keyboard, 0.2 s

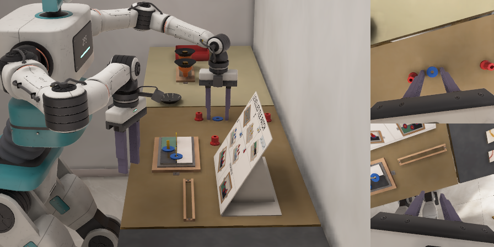R -153 711 1433, 0 100 0, -41 0 -91, 51. L 105 810 2000, 0 100 0, 100 0 -10, 52. Base. Camera 822, 0 39 92, 100 1 0

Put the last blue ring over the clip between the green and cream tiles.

L> f1 x20
